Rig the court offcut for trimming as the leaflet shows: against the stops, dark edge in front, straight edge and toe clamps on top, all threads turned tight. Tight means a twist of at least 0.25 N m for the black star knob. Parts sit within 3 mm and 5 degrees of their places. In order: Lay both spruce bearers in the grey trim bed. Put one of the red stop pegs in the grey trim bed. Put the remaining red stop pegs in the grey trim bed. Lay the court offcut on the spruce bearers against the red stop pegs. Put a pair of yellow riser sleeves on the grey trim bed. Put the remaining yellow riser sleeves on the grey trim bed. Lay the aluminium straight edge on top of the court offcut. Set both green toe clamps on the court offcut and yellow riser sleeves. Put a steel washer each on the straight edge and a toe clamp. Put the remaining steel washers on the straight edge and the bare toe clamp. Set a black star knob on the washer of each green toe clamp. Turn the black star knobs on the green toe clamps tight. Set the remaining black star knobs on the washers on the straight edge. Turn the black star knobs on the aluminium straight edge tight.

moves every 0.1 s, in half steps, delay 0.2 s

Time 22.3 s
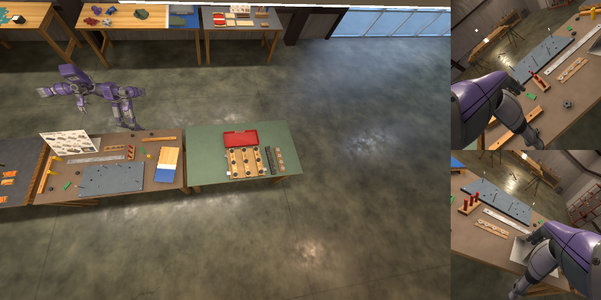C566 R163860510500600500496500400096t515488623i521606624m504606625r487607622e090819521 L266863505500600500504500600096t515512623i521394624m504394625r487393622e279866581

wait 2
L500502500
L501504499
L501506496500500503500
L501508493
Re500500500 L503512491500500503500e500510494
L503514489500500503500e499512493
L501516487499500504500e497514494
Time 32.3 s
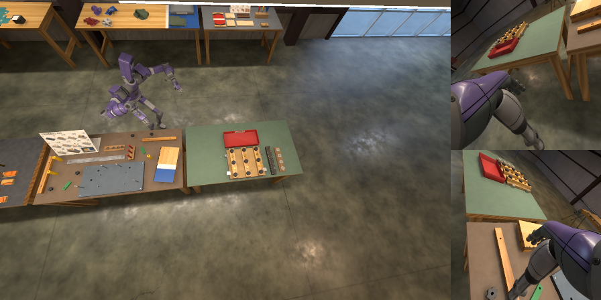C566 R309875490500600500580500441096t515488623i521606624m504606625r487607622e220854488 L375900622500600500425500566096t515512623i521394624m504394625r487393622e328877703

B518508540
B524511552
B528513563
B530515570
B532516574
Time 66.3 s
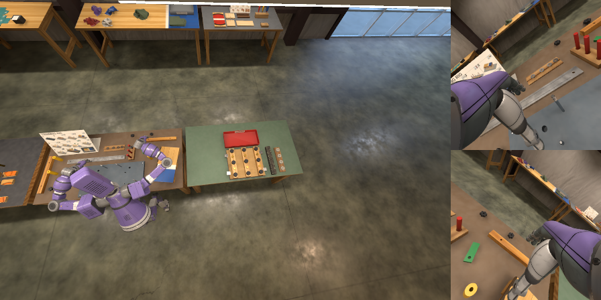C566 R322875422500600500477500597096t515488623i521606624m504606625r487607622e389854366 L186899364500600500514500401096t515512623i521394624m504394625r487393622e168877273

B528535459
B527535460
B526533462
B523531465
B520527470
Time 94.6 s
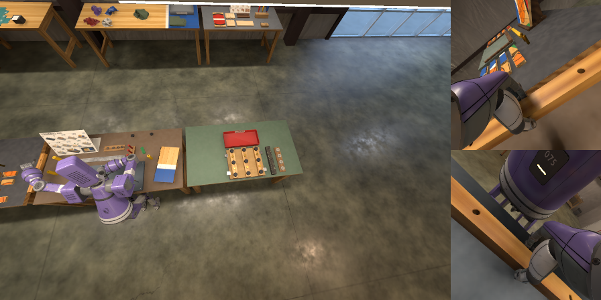C566 R226940324484599498521501402036t517518625i522570626m504569626r488568621e289898384 L046924351500600500599500512032t515479624i521432625m504432625r487432621e130872307

Rt499494500i500509500m500510500r500510500
Ri499509500m500511500r500511500
Rt499497500
Rt499500500
hold
Rm500500499
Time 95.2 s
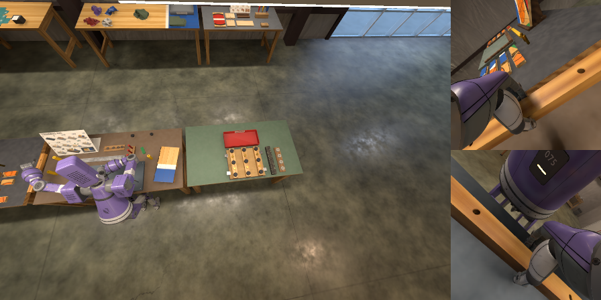C566 R226940324483599498521501402053t516512625i521579626m504580626r488580622e289898385 L046924351500600500599500512032t515479624i521432625m504432625r487432621e130872307

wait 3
R500476500
R500450500
R500422500
R500408500
R500418500
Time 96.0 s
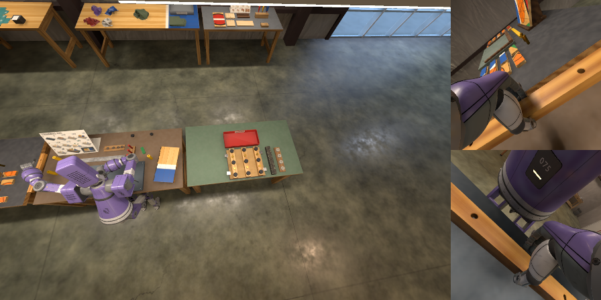C566 R226935325483599498521501402053t515513625i521580626m504581625r488581621e288895385 L046924351500600500599500512032t515479624i521432625m504432625r487432621e130872307

R500444500
R500468500
hold
Li499522492r501505499
hold
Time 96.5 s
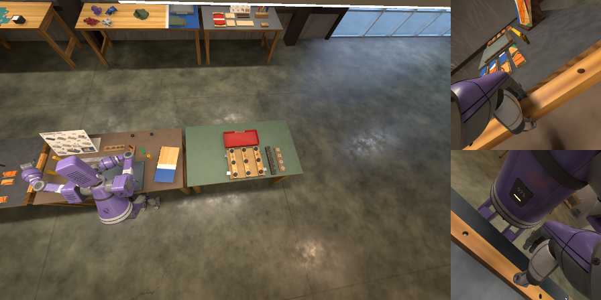C566 R226918324483599498521501402053t515513625i521580626m504581625r488581621e285886388 L046924351500600500599500512032t515479624i521432625m504432625r487432621e130872307

B499500500
B493500500
B481501500
B467502500
B454502500
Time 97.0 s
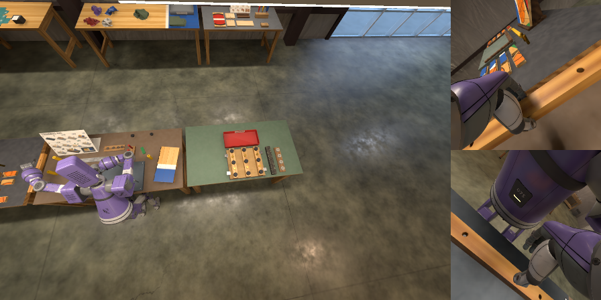C566 R226918324484599497521501402053t515513625i521580626m504581625r488581621e285886387 L046924351500600500599500512032t515479624i520432625m504432625r488432621e130872306

B445503500
B438503499
B436503499
B436503500
B441503500
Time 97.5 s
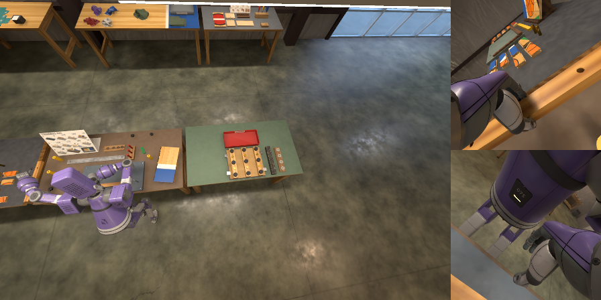C566 R229918300484599498521501402053t515513625i521580626m504581625r488581621e287886363 L048924326500600500599500512032t515479624i520432625m504432625r488432621e132872283

B448503500
B457502500
B470501500
B484501500
hold
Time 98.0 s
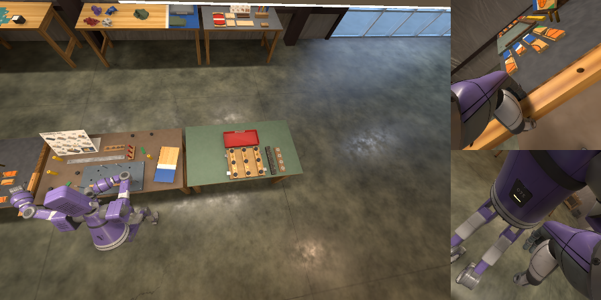C566 R231918270483599498521501402053t515513625i521580626m504581625r488581621e290886333 L051924296500600500599500512032t515479624i520432625m504432625r488432622e135872253

hold
hold
hold
hold
hold
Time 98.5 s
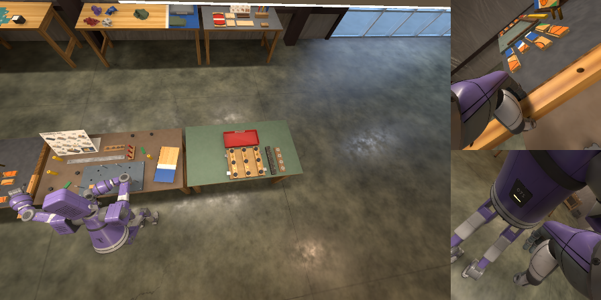C566 R231918267484599498521501402053t515513625i521580626m504581625r488581621e290886329 L051924294500600500599500512032t515479624i520432625m504432625r488432622e135872249

hold
L521486510500506500500
L547472518500512500500
L577458527500520500500
L599454539500528500500
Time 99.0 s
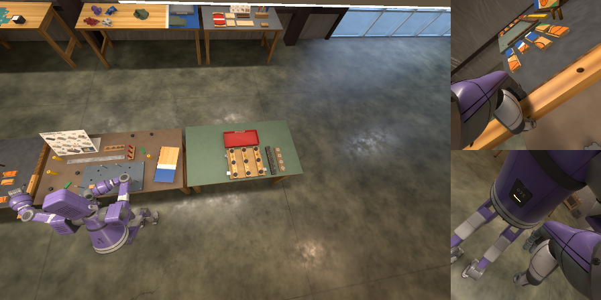C566 R231918266484599498521501402053t515513625i521580626m504581625r488581621e290886329 L052923294500600500599500511032t515479624i520432625m504432625r488432621e135871247

L615458545501532499500
L622470547500532497500
L626478548500534497500
L625482550500534497500
L625484550501534499500
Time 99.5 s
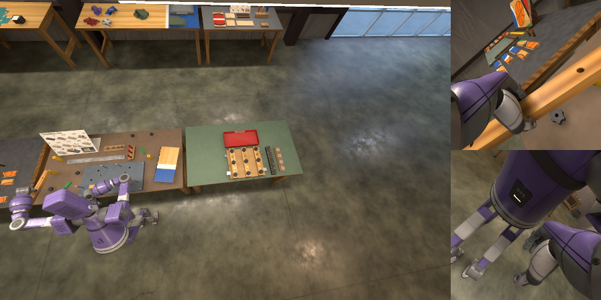C566 R232918266484599498521501402053t515513625i521580626m504581625r488581621e290886329 L078914304499600500599501487032t515479624i520432625m504432625r488432622e136859232

L626484551501534499500
L625484550500534497500e497512506
L626486548500534497500e495524517
L626484548500534500500
L625486547500534500500
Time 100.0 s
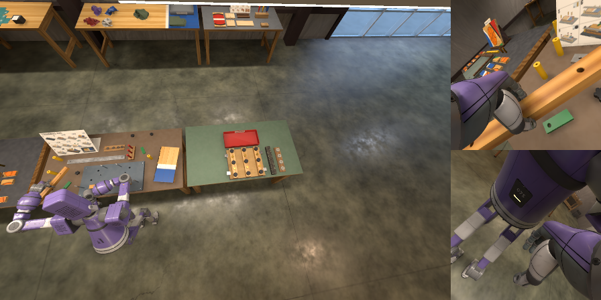C566 R232918266484599498521501402053t515513625i521580626m504581625r488581621e290886329 L110910317500600500591500458032t515479624i520432625m504432625r488432622e136856230

L626486548500534497500
L622486547500532497500
L625486547501534499500
L624490545500534500500
L624502545500532500500
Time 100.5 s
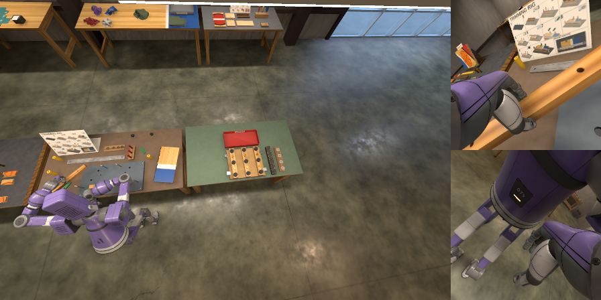C566 R231918266484599498521501402053t515513625i521580626m504581625r488581621e290886329 L143906329501600500574500433032t515479624i520432625m504432625r488432622e135865241

L625516544499532499500
L621530543500530497500
L621542540501532499500
L619548538501532499500e540546579
L616548538500530500500t501464487i501522492m501508498r500505499
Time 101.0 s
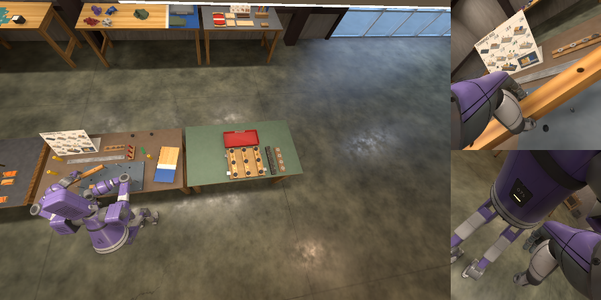C566 R231918266484599498521501402053t515513625i521580626m504581625r488581621e290886329 L175909341501600500552500414032t515479624i520432625m504432625r488432622e139880264

L615546540500530500500
L616548538501530499500
L615548537501530499500
L602546533500526500500i499521492m500509497r500507498e559530552
L570544523500518500500e540522531
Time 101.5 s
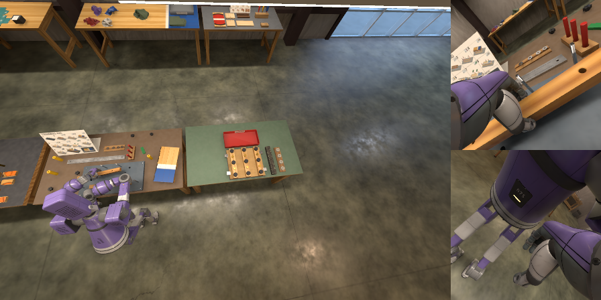C566 R232918266484599498521501402053t515513625i521580626m504581625r488581621e290886329 L206922351501600500525500403032t514479624i522432625m504431626r488431622e152893284

L534540511501508499500e520518508
L509526503
hold
L500500500500500500500
L500498500
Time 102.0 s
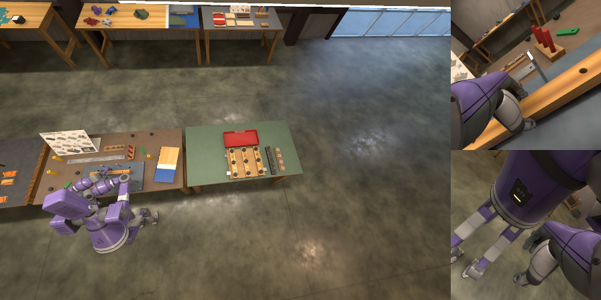C566 R231918266484599498521501402053t515513625i521580626m504581625r488581621e290886329 L222932357501600500512500401032t514479624i523433625m504432625r487431622e162899291

L499500499
L497502500500498503500
L500506500500494506500t503464487i498520493
L500508500499494507500
L500510500499496504500
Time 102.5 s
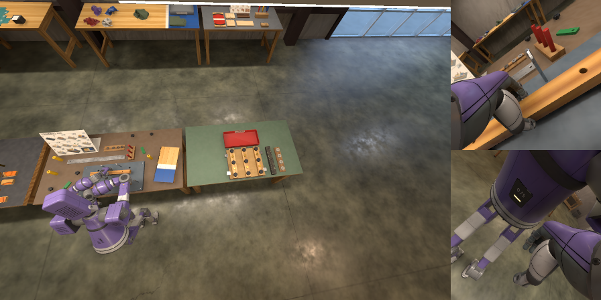C566 R231918266483599498521501402053t515513625i521580626m504581625r488581621e290886329 L222933357501600500512500401032t514479624i523433625m504432625r487431622e162899291

L500510500
L501510499
L501510499
L500510500
L500510500
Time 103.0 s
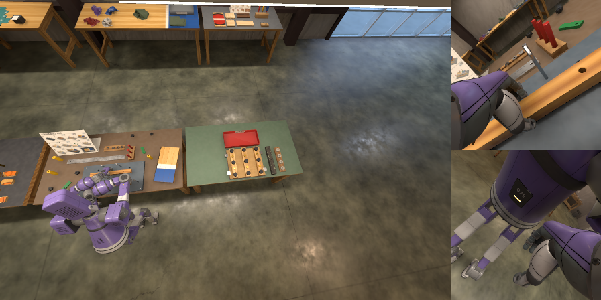C566 R231918266484599498521501402053t515513625i521580626m504581625r488581621e290886329 L222935357498600499516500401032t514479624i522432625m504432625r487432622e163900292

L500510500
L499512499
L500498500
hold
L499500501
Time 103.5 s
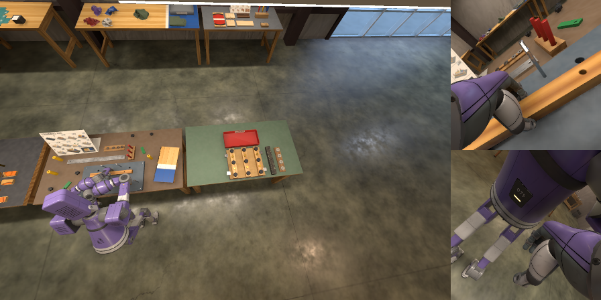C566 R232918266483599498521501402053t515513625i521580626m504581625r488581621e290886329 L222938357497600500515500401032t515479624i522433625m504432625r487432622e164901292

Lt504463487i499521492
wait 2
L499498501
L499488501
L499478501
L500472500
